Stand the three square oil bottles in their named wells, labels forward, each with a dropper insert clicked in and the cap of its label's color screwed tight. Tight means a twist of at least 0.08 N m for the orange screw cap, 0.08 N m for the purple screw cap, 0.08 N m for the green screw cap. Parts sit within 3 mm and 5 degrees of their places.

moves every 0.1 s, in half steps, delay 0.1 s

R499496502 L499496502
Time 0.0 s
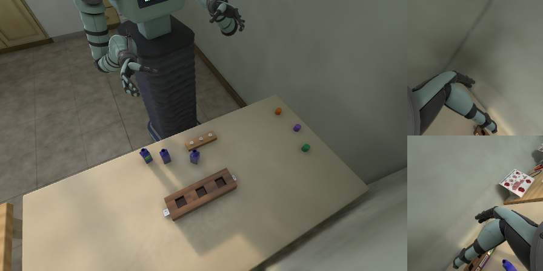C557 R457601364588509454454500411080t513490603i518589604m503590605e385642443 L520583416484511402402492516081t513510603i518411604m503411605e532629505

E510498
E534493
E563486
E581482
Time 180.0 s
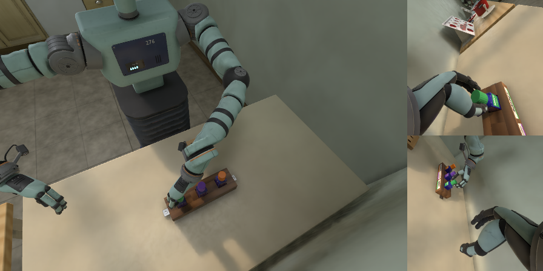C557 R405632279514592465594476476044t513510605i521567605m505568605e324596349 L484658294501600501545499589032t513483605i521438606m505438605e530607378

L496496502499398502500
L499496502499398502500
L500496503500396500500t500498500i499503500m500501500
L502496504500396500500t500494500i499506500m500504500
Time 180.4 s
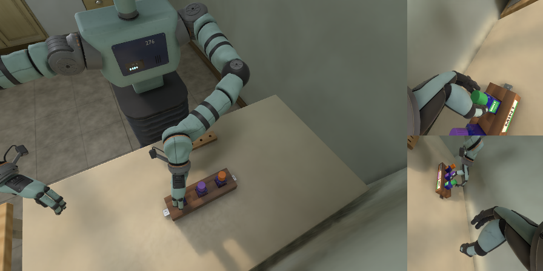C557 R404632279514592465594476476044t513510605i521567605m505568605e324596349 L484658294499600500469499595032t513483605i520438606m505438605e523601374

L500496503500398497500i500506500e407490468
L500496503500428497500t500495500i500506500m500504500
L499494504501468498500t500496500i500507500m500505500
Lt500501500i500502499
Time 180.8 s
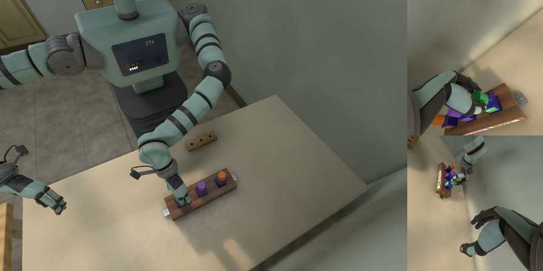C557 R404632278515592465594476476044t513510605i521567605m505568605e324596349 L484658293500600500426500567021t513478605i520445606m505444605e511599369

Lm500505500
Lt500497499i499504499m500501500
Lt501489498i499507499m500502499
L500498503500504500500t501483495i499510498m500504498
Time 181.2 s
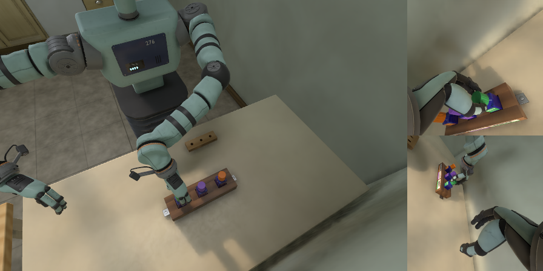C557 R405632279514592465594476476044t513510605i521567605m505568605e324596349 L484658294500600500426500567021t513479605i520446606m505445605e510599369

L500498503500524500500t501483496m500505498
L502496504500546500500t501484495i498510497
L504496505500556500500m500506497
L502496504499558502500t502483495i498511497m499507497
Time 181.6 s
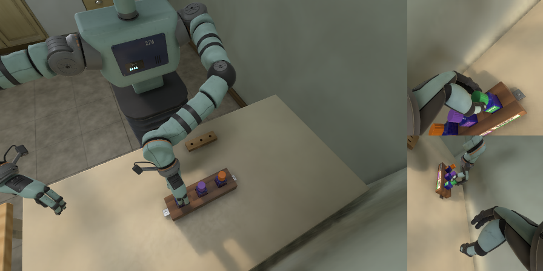C557 R405632279515592465594476476044t513510605i521567605m505568605e324596349 L484658294500600500448500585019t513477604i520446606m506445605e518600372

L500496503499556502500t502481494i498512496m499508497
L500496503500556500500t502479493i498513496
L500498503500558500500m500508497e531506515
L500496503499558502500
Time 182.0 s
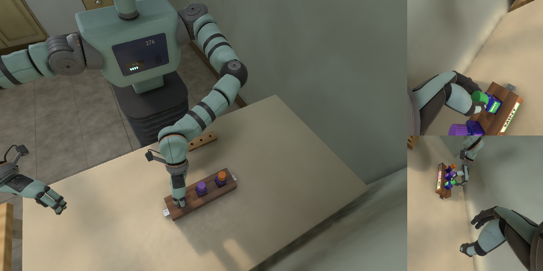C557 R405632279515592465594476476044t513510605i521567605m505568605e324596349 L484658293501600500489500599018t514476604i520446606m505446605e527601375

L502496504499558502500i498514496
L502496504500556500500
L500496503500556500500
L500496503499554502500t497480493i497515495
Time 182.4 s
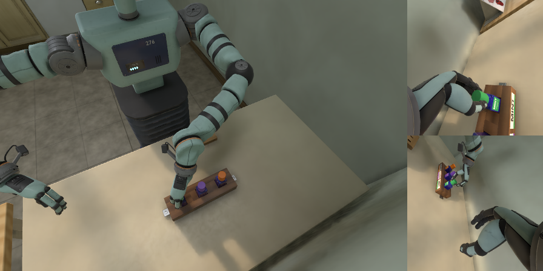C557 R405632279514592465594476476044t513510605i521567605m505568605e324596349 L484658293500600500531500595018t516476604i521445606m505446605e530604378

L499496504499534502500
L499496504500512500500
hold
Lt494480493
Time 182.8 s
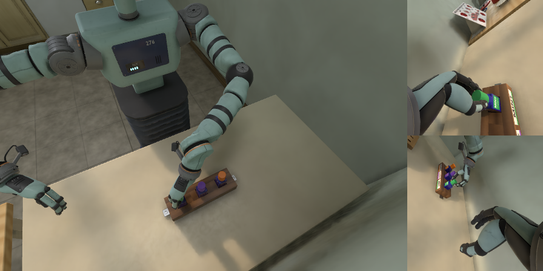C557 R405632278514592465594476476044t513510605i521567605m505568605e324596349 L484658293500600500545500589018t518476604i520445606m504447604e530606378

L500496507500504500500
L497496508500524500500
L497496508500542500500t492480493
L498496506500532500500
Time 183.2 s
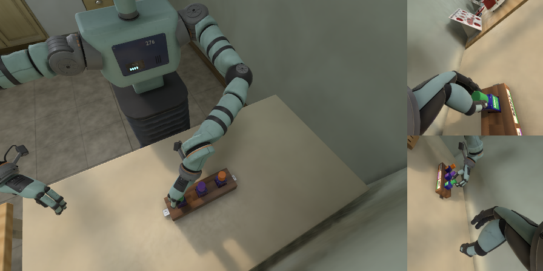C557 R405632279514592465594476476044t513510605i521567605m505568605e324596349 L483658294499600500559500581017t516476604i520447606m504446605e529608378

hold
Li499509497m501510496
Lt496483494i499505498
Lt497487496i499504499m500508497
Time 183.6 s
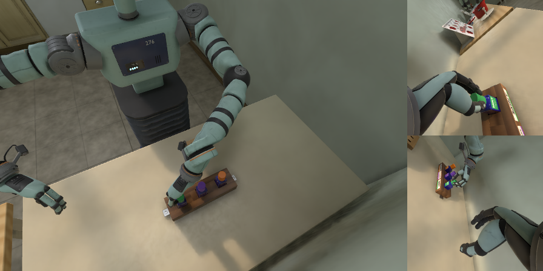C557 R404632279514592465594476476044t513510605i521567605m505568605e324596349 L483658294499600500563500578014t513475604i520451605m506444605e529609378

L502498504t499496499i499501500m499503499
Lt500501500i500499500m499500500
L502496504500498500500t500501500i500499500m500499500
L502494504500496500500t500502500i500498500m500498500
L500494503500500500500t500502500i500498500m500498500
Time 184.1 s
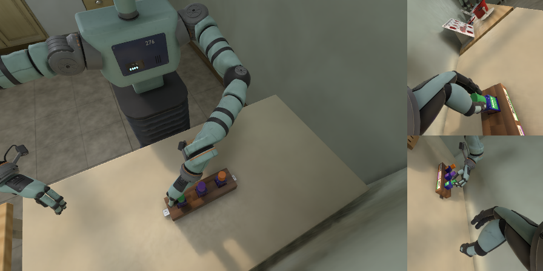C557 R405632279514592465594476476044t513510605i521567605m505568605e324596349 L483658294500600500562500579018t513477604i520450605m505443605e529608378

L500490503t500506500i500492500m500494500
L501472506500502500500t499509500i500487500m500492500
L507454510496500499500t499501500i500495500m501500500
L535448533481494499500t500504500i500494500m501497500
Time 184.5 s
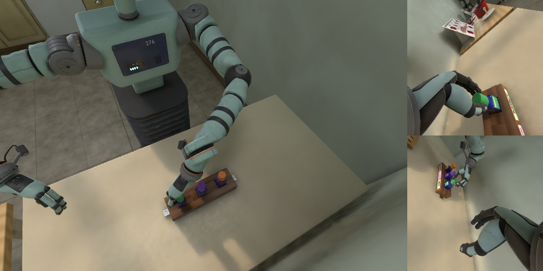C557 R405632279514592465594476476044t513510605i521567605m505568605e324596349 L483654294500600500562501578032t513483604i520440605m505436605e531606378

L567448561468488499500t500508500i500491500m500493500
L586452579464484499500t500514500i500485500m500486500
L593458587464482499500t500512500m500490500
L593462587468482499500
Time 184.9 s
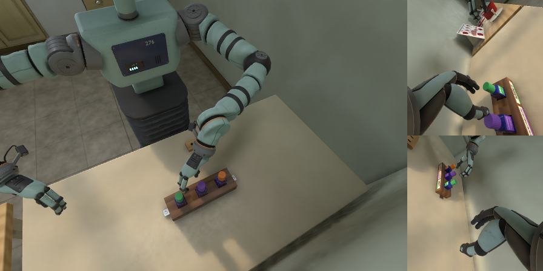C557 R405632279515592465594476476044t513510605i521567605m505568605e324596349 L498643306503597476554519582051t513492605i520429606m505428606e555603400

L593466584477482498500
L594472582484480498500
L596476582488480499500
L596480579494482498500
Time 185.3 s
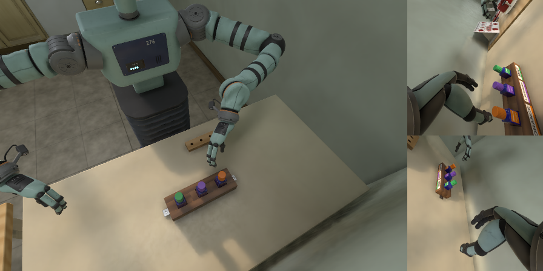C557 R405632279515592465594476476044t513510605i521567605m505568605e324597349 L519636324509591460542532585059t513497604i520425605m505425606e567602426

L590484574502482497500
L570488560506486499500
L548492539506490499500
L525496520
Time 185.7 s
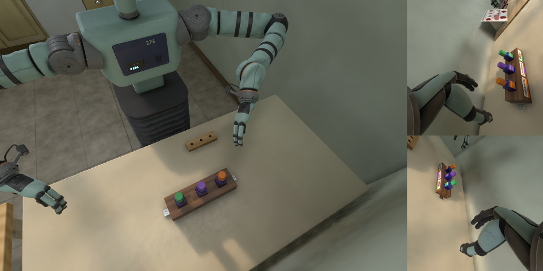C557 R405632279514592465594476476044t513510605i521567605m505568605e324596349 L536633339515591462533532589059t513497604i520425605m505425606e569594443

hold
L502498501500498500500
hold
hold
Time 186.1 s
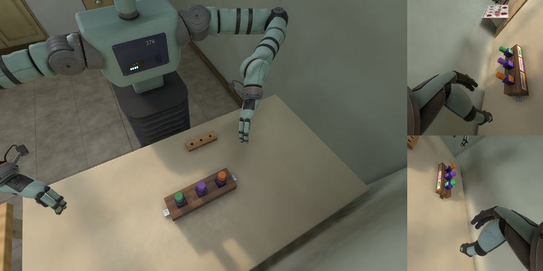C557 R405632279514592465594476476044t513510605i521567605m505568605e324596349 L538633340516592463531531590059t513497604i520425605m505425606e569594444

hold
hold
hold
hold
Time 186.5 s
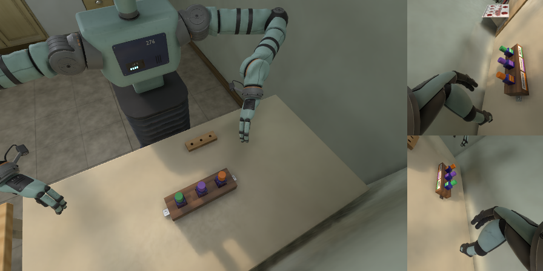C557 R405632279514592465594476476044t513510605i521567605m505568605e324596349 L538633340516592463531531590059t513497604i520425605m505425606e569594444

hold
hold
hold
hold
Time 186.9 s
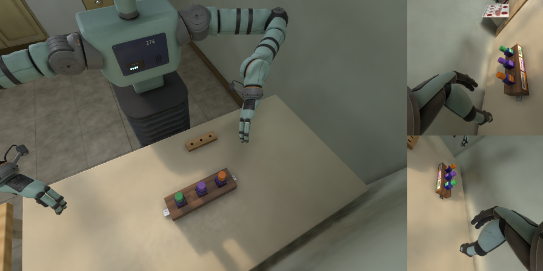C557 R405632279514592465594476476044t513510605i521567605m505568605e324596349 L538633340516592463531531590059t513497604i520425605m505425606e569594444

done
